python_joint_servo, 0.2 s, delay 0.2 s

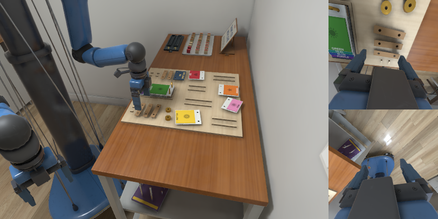R joints -7 9 105 0 -114 7, 474 -166 90, 0 0 -100, 0 -100 0, 94. L joints 17 -20 128 0 -108 15, 296 281 62, 0 0 -100, 53 -85 -1, 94. Torso joints 730. Base. Camera 940 -117 626, -60 48 -64, 66 75 -5
right.servo_j([-0.126, 0.152, 1.829, -0.001, -1.981, 0.126])
right.gripper.move(0.094)
left.servo_j([0.290, -0.342, 2.235, -0.005, -1.893, 0.266])
left.gripper.move(0.094)
torso.move(0.730)
base.move(0.000, 0.000, 0.000)

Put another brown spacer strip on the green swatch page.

left.servo_j([0.224, -0.370, 2.209, 0.003, -1.839, 0.336])
